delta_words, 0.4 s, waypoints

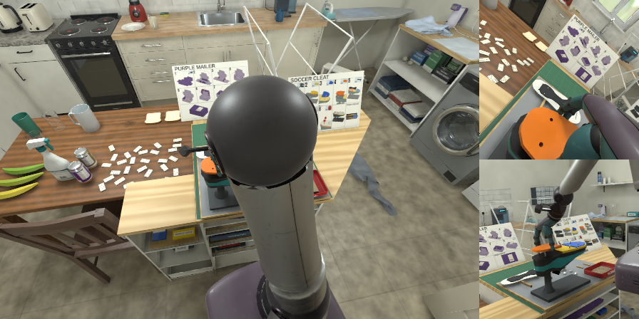R -78 592 498, 0 100 1, -19 -1 98, 78, tips 14 -1 125, 23 91 126, 6 92 126, -10 43 56, -22 42 51. Base. Camera 828, 0 76 65, 100 0 0

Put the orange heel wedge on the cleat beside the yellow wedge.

R right 1 down 5 close 15t500517501i500491500m500490499r500499500l500500500 B500500500
